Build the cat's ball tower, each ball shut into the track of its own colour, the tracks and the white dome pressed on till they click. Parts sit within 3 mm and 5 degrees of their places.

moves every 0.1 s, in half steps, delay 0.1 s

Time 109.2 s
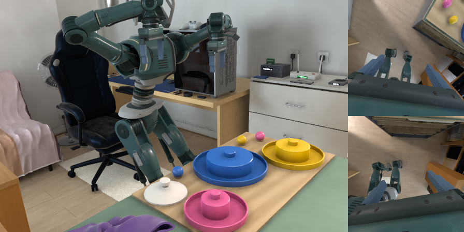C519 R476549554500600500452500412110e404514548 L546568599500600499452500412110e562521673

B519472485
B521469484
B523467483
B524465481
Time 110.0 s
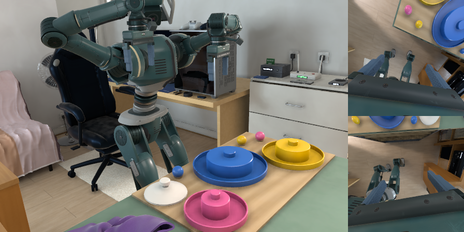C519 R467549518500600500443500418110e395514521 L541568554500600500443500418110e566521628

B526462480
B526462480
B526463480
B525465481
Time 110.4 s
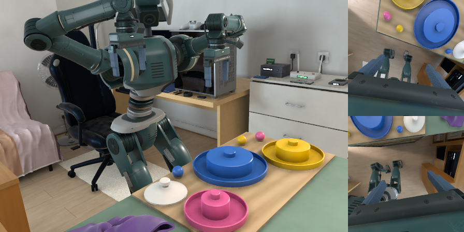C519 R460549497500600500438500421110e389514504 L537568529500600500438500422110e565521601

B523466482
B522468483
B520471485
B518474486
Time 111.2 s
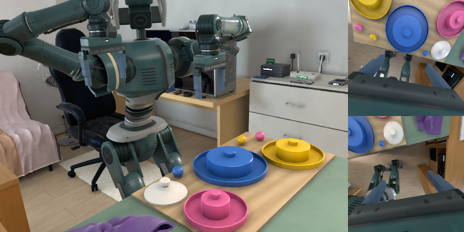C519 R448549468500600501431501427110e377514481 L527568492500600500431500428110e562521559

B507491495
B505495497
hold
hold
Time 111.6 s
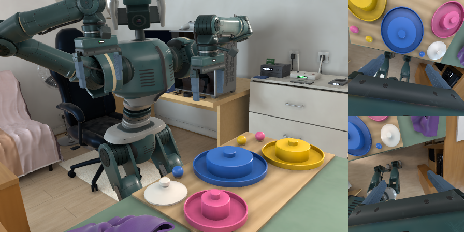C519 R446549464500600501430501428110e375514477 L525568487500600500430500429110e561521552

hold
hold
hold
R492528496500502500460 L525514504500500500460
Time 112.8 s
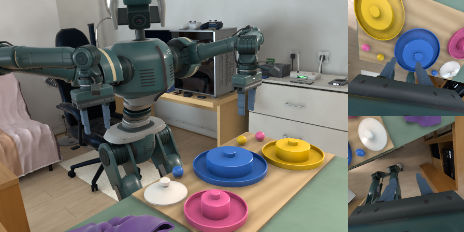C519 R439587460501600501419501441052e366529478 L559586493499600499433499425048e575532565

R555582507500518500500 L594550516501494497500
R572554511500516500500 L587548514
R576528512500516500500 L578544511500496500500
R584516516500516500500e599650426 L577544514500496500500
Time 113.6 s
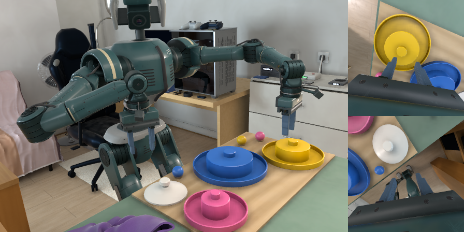C519 R474606466499600500407499463052e401572448 L597608499500600500438500421048e580546572

R598542521501514497500e595500482 L518512502
R584548518501512497500e576494489
R562544515e554502496
R539534508501504497500e532508502
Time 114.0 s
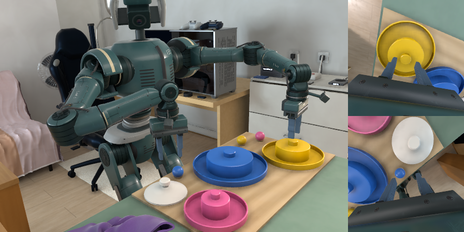C519 R493615470499600499404499472052e423574444 L600610500500600500438500421048e580548571

R516516503
R503504501
hold
R500500500
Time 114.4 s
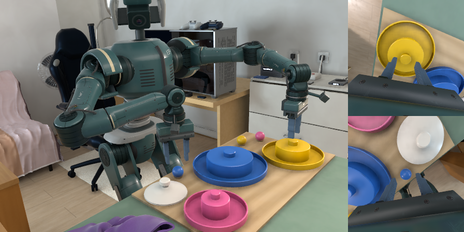C519 R497618471500600500404500473052e427575444 L600610500500600500438500421048e580548571

R501508502
R501522508
R501536510501500502500
R500544506
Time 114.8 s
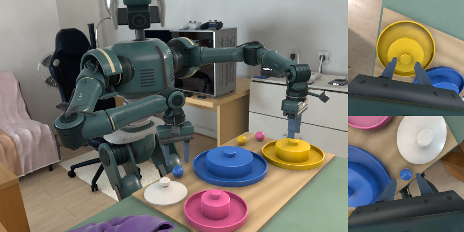C519 R497621472500600500404500473052e427576444 L600610500500600500438500421048e580548571

R501544502
R500534500
R500522500500500500460
R500512500500500500460
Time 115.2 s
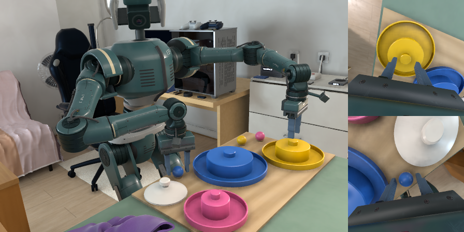C519 R497630473499600500404500473052e427579446 L600610500500600500438500421048e580548571

R500506500500500500460
R500500500499500498461
hold
R500498500500500500500
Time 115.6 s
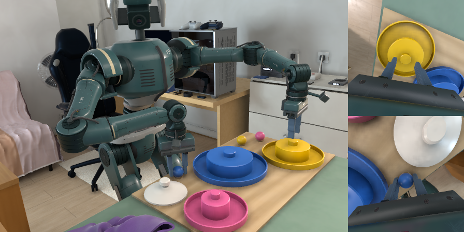C519 R497631473500600500404500473036e426580446 L600610500500600500438500421048e580548571

R500494500
R500484500
R506472506500496500500
R517458519500488500500
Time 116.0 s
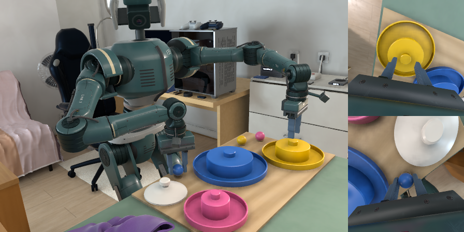C519 R497628473500600500404500473036e426579446 L600610500500600500438500421048e580548571

R531452536500480500500
R545458552500472500500
R554468560501466502500e586476504
R554476560501464502500e582468506
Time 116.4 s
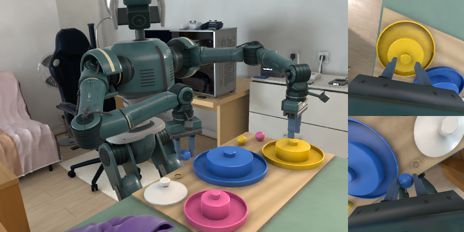C519 R505619482500600500410500456036e437577445 L600610500500600500438500421048e580548571

R555480562500464500500e580472513
R556486565501466497500e581472521
R555492562502470499500e574480525
R545500550500480500500
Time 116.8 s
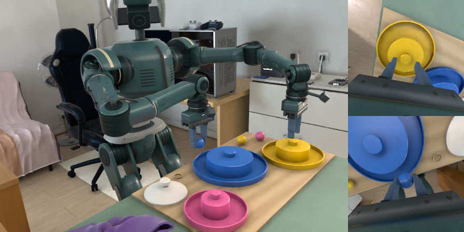C519 R518615495500600500425500434036e457570448 L600610500500600500438500421048e580548571

R531504534500488500500
R513502514
hold
hold
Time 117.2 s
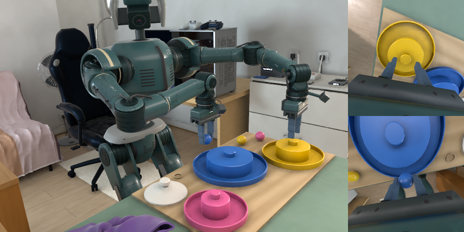C519 R523615501499600500430499428036e466569453 L600610500500600500438500421048e580548571

hold
R500518500499500498500
R500538500
R502548499
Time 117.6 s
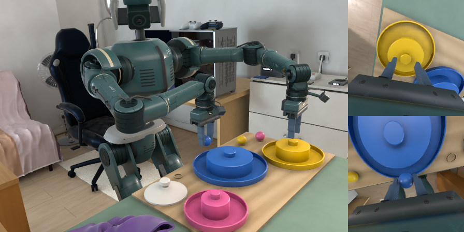C519 R523618501500600500430500428036e466570453 L600610500500600500438500421048e580548571

R502548499 L500504500
R500542500 L501520502
R500532500 L499536504
R500520500 L499538504
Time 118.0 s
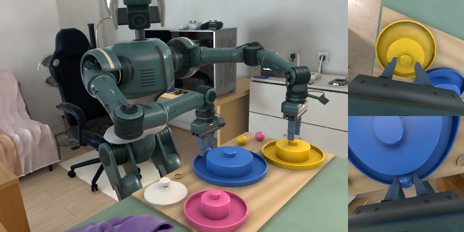C519 R523628501500600500430500428036e464575454 L600613500500600500438500421048e580549571

R500508500500500500511 L498530501500498500460
R500502500 L500518500500498500460
L500508500500500500460
L500502500500502500462
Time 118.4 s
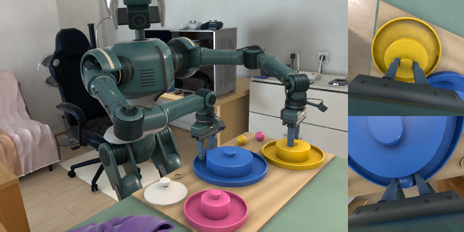C519 R523630501500600500430500428047e464576454 L600619500500600500439500421034e580552571

R500496500 L500500500
R500476500 L500500500500500500500
R499456498500500500493 L500498500
R500444483500502500500 L500490500
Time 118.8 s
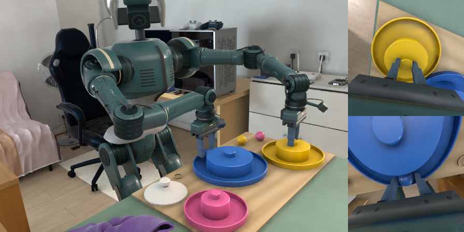C519 R523628501500600500430500428047e464575454 L600619500500600500439500421032e580552571

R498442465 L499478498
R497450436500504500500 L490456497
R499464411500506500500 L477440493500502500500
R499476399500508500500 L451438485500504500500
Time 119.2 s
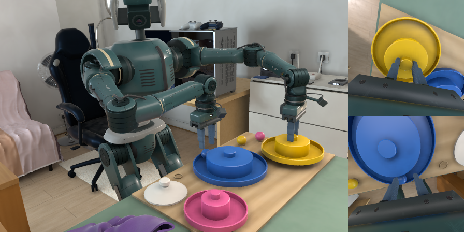C519 R523616493500600500429500430040e461569450 L599614500500600500439500421032e580550572

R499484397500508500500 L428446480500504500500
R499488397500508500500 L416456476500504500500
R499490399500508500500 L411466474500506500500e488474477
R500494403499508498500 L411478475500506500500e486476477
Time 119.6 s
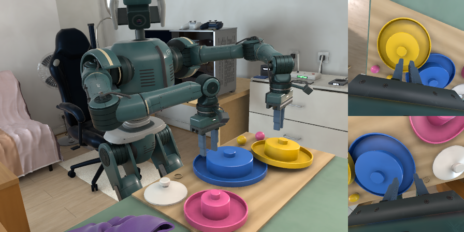C519 R522611468500600500424500435040e451565445 L583601495500600500436500423011e579543571

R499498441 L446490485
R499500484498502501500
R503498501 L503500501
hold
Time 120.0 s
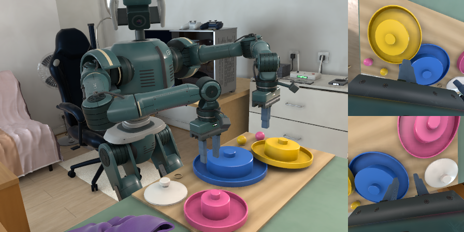C519 R522611457500600500422500437040e448564444 L573599493501600500434500424000e577540567

hold
R500500475500502500500 L519508506499500503540
R501502447 L542516511498502507540
R501504422500504500500 L561524517498502511540
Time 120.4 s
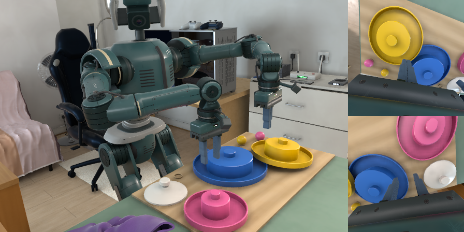C519 R522611455500600500422500437040e448563444 L575599493500600499434499424000e578541568

R499504405500508500500 L568528519496502514538
R499502399500508500500 L558526516495502510500
R500502403499508498500 L542520511498502505500
R501502422499506498500 L523510507499502503500
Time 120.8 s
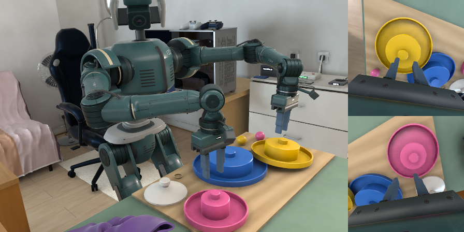C519 R522612433500600500419500442040e447562444 L589605497491599496433491426040e580546572

R500502443
R500502470
L498500501
hold
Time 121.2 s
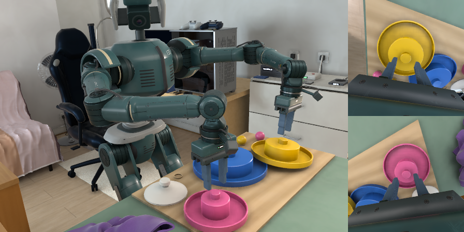C519 R522612422500600500418500443040e449561444 L591606498490599496433490426047e581547572

hold
L500516500
L498532501501498502500
L497534499
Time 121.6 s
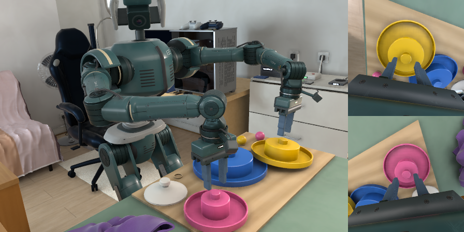C519 R522612423500600500418500443040e449561444 L591607498490599496433490426047e581548573

L497526499500500500500
L497522499
L498522501500500500460
L498516501500500500460
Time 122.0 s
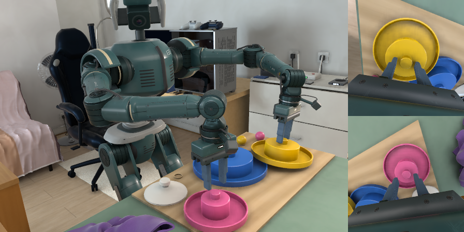C519 R522612423500600500418500443040e449561444 L590614498489599496433490426047e581551572

L500508500500500500460
L500502500500500500467
L500500500
hold
L500498500
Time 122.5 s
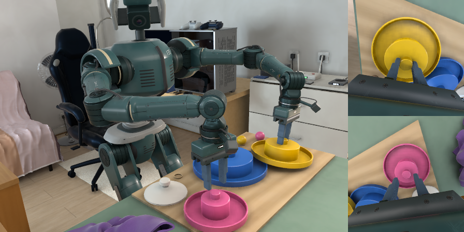C519 R522612423500600500418500443040e449561444 L590616498489599497433490426032e580552572

L500490500
L499476498
L495454498
L484438495501500497500
L456440488501502496500
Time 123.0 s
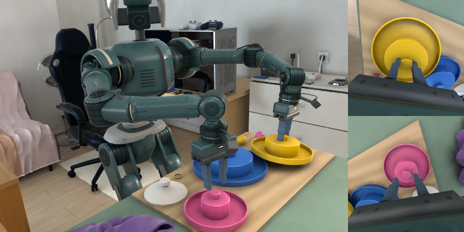C519 R522612423500600500418500443040e449561444 L590611497489599496434490426032e581550572

L427450478501502496500
L411466474502502495500e486468477
L406480471502502495500
L402488472502502495500
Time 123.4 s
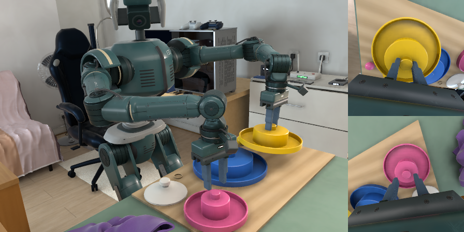C519 R522612423500600500418500443040e449561444 L576600494493600498432494427032e579543569

L402494472502502495500
L402498472502502493500
L406502473501502496500
L423502478501502497500
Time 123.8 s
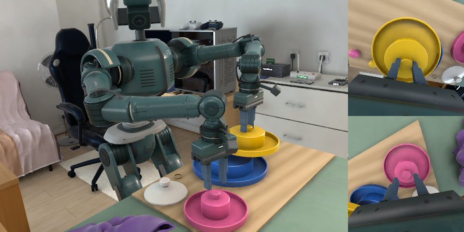C519 R522612423500600500418500443040e449561444 L554599487498600500431498428032e573540559

L444502483
L471500491
hold
hold
